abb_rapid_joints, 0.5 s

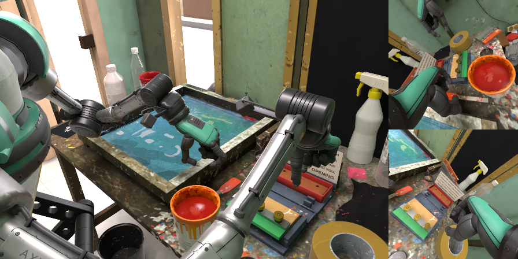R joints 59 38 -38 91 62 -75 -6, 599 -164 196, -1 1 -100, 78 62 0, 18, tips 15 23 124, 15 70 126, 6 43 74, -10 40 66, -22 39 59. L joints 33 22 -39 121 26 -86 18, 449 12 131, 0 -1 -100, -83 56 -1, 19, tips 17 -23 107, 17 -71 108, 7 -43 74, -10 -40 65, -21 -39 59. Torso joints 223. Base. Camera 277 -567 597, 22 83 -51, 95 -30 -7
T_ROB_R: MoveAbsJ [58.6,38.2,-37.8,91.4,61.9,-75.1,-5.5], vmax, fine, tool0;
T_ROB_R: g_MoveTo 18.3;
T_ROB_R: Set_thumb [15.2,23.3,124.3];
T_ROB_R: Set_index [15.3,70.1,125.7];
T_ROB_R: Set_middle [6.1,43.1,73.6];
T_ROB_R: Set_ring [-9.8,40.3,65.9];
T_ROB_R: Set_little [-21.5,38.9,59.4];
T_ROB_L: MoveAbsJ [32.5,22.1,-39.5,120.9,25.6,-85.5,18.2], vmax, fine, tool0;
T_ROB_L: g_MoveTo 18.9;
T_ROB_L: Set_thumb [17.2,-23.1,106.5];
T_ROB_L: Set_index [17.2,-70.7,108.1];
T_ROB_L: Set_middle [6.6,-43.3,73.7];
T_ROB_L: Set_ring [-9.6,-39.8,65.2];
T_ROB_L: Set_little [-21.2,-38.7,59.0];
Set_torso [223.4];
Set_base [0.0,0.0,0.0];

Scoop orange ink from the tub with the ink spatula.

T_ROB_R: Set_thumb [15.0,23.4,124.3];
T_ROB_R: Set_index [15.2,69.8,125.7];
T_ROB_R: Set_middle [5.8,43.4,74.0];
T_ROB_R: Set_ring [-9.9,40.2,65.8];
T_ROB_R: Set_little [-21.0,38.9,59.1];
T_ROB_L: MoveAbsJ [26.0,23.7,-42.7,114.7,20.1,-73.3,17.1], vmax, fine, tool0;
T_ROB_L: g_MoveTo 17.9;
T_ROB_L: Set_thumb [17.2,-24.3,106.5];
T_ROB_L: Set_index [17.2,-69.6,108.1];
T_ROB_L: Set_middle [6.6,-43.3,73.8];
T_ROB_L: Set_ring [-9.6,-39.8,65.1];
T_ROB_L: Set_little [-21.2,-38.8,59.3];
Set_base [-0.1,0.1,0.0];
